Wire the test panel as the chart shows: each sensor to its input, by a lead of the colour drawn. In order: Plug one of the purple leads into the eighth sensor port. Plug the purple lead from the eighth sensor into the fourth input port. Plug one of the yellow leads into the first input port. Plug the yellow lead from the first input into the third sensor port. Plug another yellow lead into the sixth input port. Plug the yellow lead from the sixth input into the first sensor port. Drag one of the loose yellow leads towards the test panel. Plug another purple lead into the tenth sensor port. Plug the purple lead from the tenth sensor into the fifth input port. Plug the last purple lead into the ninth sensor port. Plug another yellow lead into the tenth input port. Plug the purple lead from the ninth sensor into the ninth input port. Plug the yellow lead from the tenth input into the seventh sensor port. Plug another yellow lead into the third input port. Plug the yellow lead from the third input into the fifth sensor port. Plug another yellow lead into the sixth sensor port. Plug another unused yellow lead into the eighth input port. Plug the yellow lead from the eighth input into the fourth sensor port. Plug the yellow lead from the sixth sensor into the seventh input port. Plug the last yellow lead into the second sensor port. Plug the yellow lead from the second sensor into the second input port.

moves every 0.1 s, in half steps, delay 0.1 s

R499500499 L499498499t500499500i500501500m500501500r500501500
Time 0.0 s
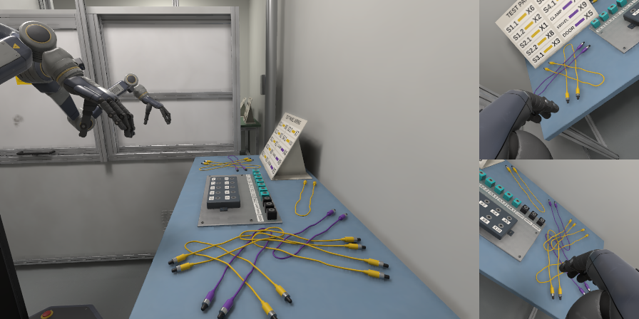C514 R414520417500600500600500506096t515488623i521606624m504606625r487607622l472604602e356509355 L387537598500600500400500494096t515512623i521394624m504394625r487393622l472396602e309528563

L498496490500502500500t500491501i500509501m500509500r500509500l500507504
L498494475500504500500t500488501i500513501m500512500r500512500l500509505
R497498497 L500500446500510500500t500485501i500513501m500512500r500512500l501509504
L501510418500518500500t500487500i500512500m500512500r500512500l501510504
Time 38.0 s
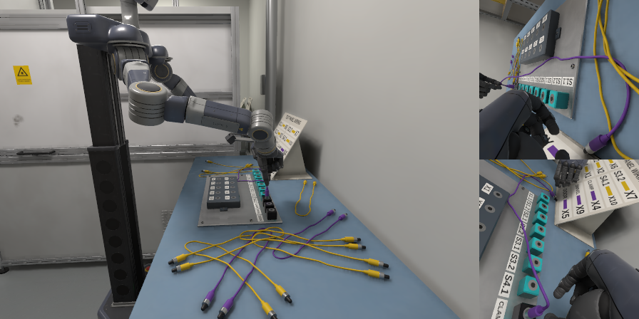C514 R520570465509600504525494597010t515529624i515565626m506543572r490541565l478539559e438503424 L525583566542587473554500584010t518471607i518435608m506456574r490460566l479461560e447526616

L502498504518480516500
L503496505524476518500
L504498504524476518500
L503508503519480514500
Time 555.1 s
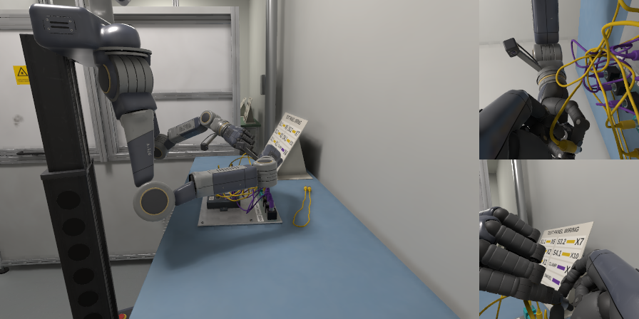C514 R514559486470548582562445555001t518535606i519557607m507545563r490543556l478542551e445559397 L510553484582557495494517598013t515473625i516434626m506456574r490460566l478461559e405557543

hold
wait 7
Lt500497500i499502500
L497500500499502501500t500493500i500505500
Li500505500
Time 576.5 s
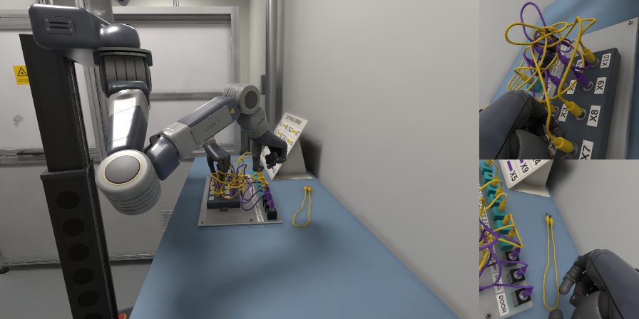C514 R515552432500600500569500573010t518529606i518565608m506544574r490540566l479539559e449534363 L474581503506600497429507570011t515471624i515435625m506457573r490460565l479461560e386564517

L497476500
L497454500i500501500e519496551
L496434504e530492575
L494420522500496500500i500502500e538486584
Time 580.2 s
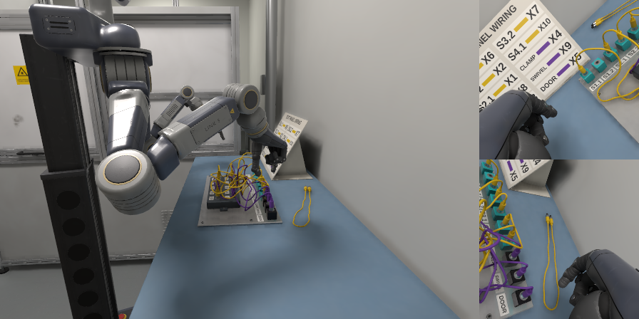C514 R515552432500600500569500573029t518519619i515581623m506544574r490540566l479539559e449534363 L463552567501600500400501506069t515512623i515399625m506457574r490460566l479461560e390557548

Rt497489498i501506498
Rt497496499i500506498
hold
hold
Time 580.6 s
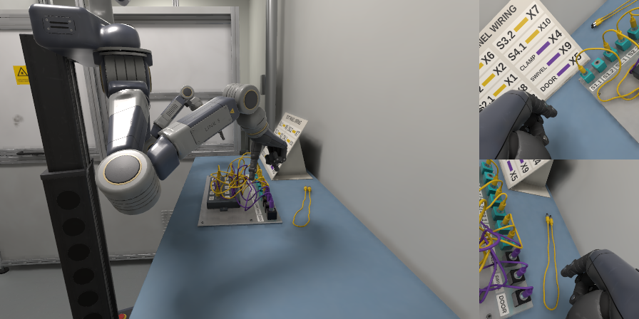C514 R515552432500600500569500573069t516489623i515602625m506544574r490540566l479539559e449534363 L463552567501600500400501506069t515512623i515399625m506457574r490460566l479461560e390557548

B500503495
B502510481
B504520464
B505528450
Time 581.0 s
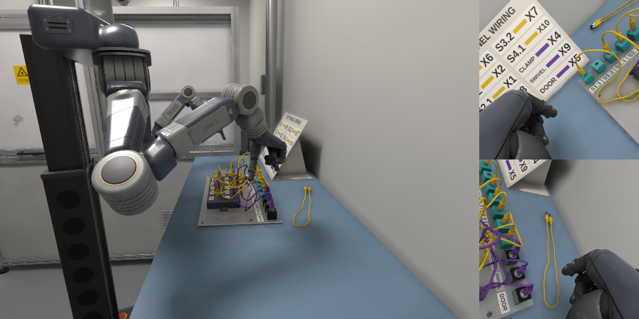C514 R514552430500600500570500571071t515488623i515604624m506544574r490540566l479539559e446534363 L465552566501600500400500509070t515512623i515399625m506457574r490460566l479461560e392557550

L496502507 B506533441
B507535438
B507533441
B505528449
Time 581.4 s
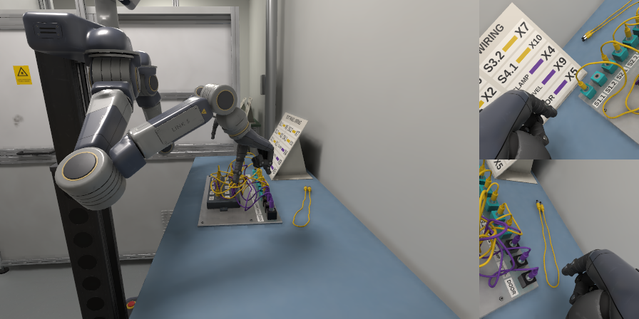C514 R506552425500600500580500560071t515488623i515604624m506544574r490540566l479539559e427534369 L477552567501600500403501523070t515512623i515399625m506457574r490460566l479461560e405557562

B504521462
B502511479
hold
hold
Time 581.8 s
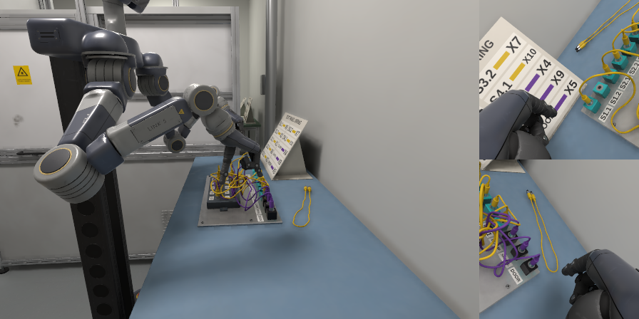C514 R499552421500600500588500548071t515488623i515604624m506544574r490540566l479539559e414534375 L490552565500600500407500537070t515512623i515399625m506457574r490460566l479461560e415557570

hold
hold
hold
hold
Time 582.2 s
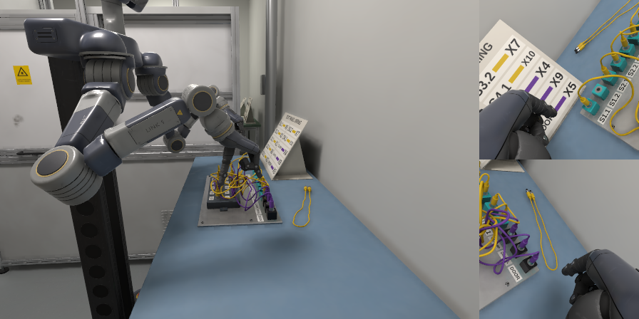C514 R498552419500600500588500548071t515488623i515604624m506544574r490540566l479539559e414534375 L490552564501600500407500537070t515512623i515399625m506457574r490460566l479461560e415557569

hold
hold
hold
hold
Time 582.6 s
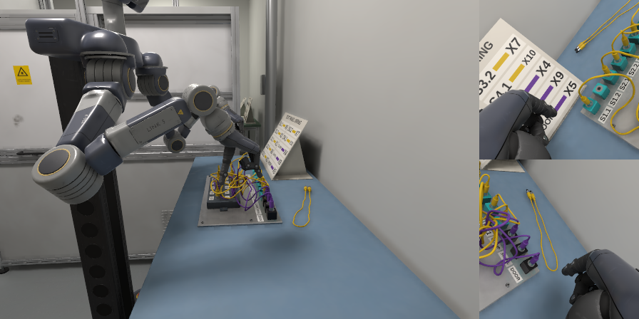C514 R498552420500600500588500548071t515488623i515604624m506544574r490540566l479539559e414534375 L490552564500600500407501537070t515512623i515399625m506457574r490460566l479461560e415557569

Rt500502501i500498501 L503490497t500494501i500502500
Rt500510501i500489501 L509482492t500485501i500510500
Rt500512501i500488501 L526478480501500499500t500484498i500510500
Rt500513501i500489500 L540478466504498498500t500486492i500507498
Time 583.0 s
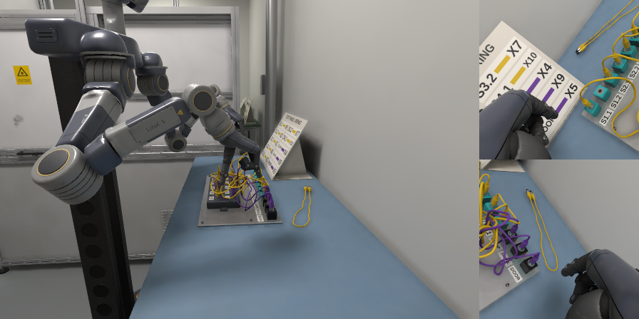C514 R498552420500600500588500548066t515490624i515599626m506544574r490540566l479539559e414534375 L491550563501600500407500537060t515505624i515404626m506457574r490460566l479461560e417556571

Ri500490500 L558480453504496498500t501486484i500509488
Ri500489500 L570486442507496498500t501490486i501511482
Rt500503498i500490500 L577492437508496497500t501489491i501509485
Rt500508499i500489499 L578496436510496495500t501489497i501509493
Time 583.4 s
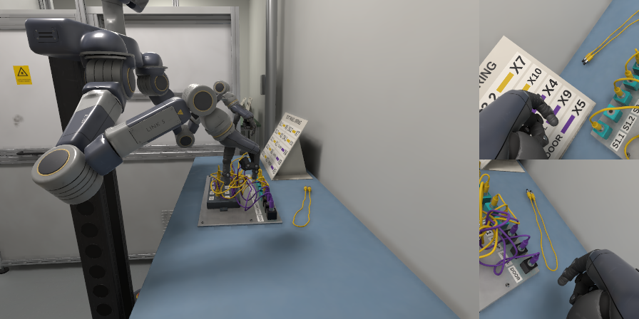C514 R498552420500600500588500548045t515504625i515583626m506544574r490540566l479539559e414534375 L504546554501600504406500535032t516485610i516420615m506457574r490460566l479461560e429551575

Rt500510500i500488500 L575502436510494495500t501489499i501511499
Rt500511500i500490500 L574506437508494494500t500494500i500507500
Rt500510500i500495500 L576512439508496494500t499500499i500502499m500500499r500500499l500500499
Rt500510500i500497500 L576516439508496497500t500505500i501503500m499500500r500500501l501500500e560468478
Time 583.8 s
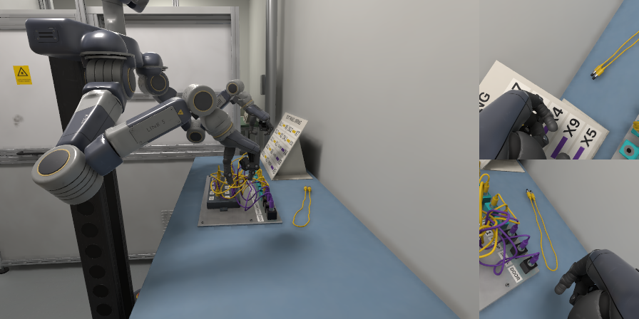C514 R498552420500600500588500548027t515514625i515569626m506544574r490540566l479539559e414534375 L521546540503599511405500531015t517473607i517431608m506457574r490460566l479461560e443544573

Ri500499500 L576520439508496497500t501500500i501504500m500500501r500500501
Rt500504499i500492498m500500499 L574526440510494495500t501497500m500500501
Rt500502500i500499500m499500500 L573532442510494495500i500502500
Rt500505499i500496499 L572538443507496495500t500499499i500502499r500500499
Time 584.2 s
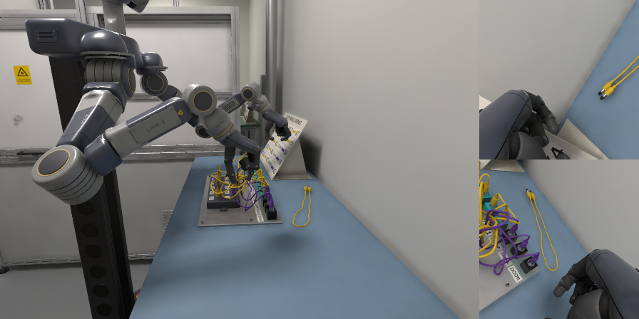C514 R498552420500600500588500548016t515524624i515565625m506544574r490540566l479539559e414534375 L538551526504598518404499528014t517474607i518434608m506457575r490460566l479461560e457537566

Rt501514497i502489497m500500498r500500498l500500498 L566546446507498495500t500494497i501507497m500500497r500500497l500500498
Rt500502500i500499500m501500500r500500501l500499500 L562554451507498495500t500500499i500501500m500500499r500500499l499500500
Ri499506501m500500501r500500501l500500501 L557562457505496497500t500495499i500504499m500500498r500500499l500500499
Rr500500501l500500501 L547566465t500501502i499497502m500500502r500500501l500500501
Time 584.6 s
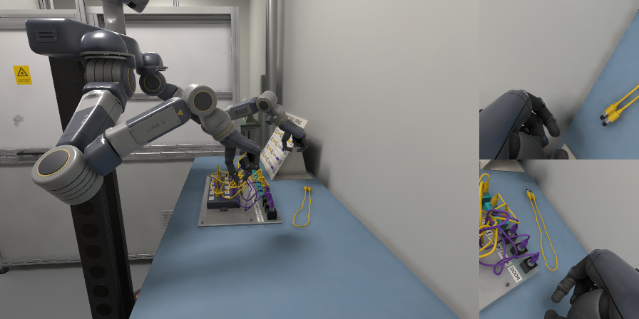C514 R498552420500600500588500548003t516533623i517557623m506544573r490540565l479539558e414534375 L554561514506597524403499526007t517470605i518439606m506457573r490460565l479461559e466532554

L532568475r500500501
L522564485500500497500
L511556494
L504544501i500499500
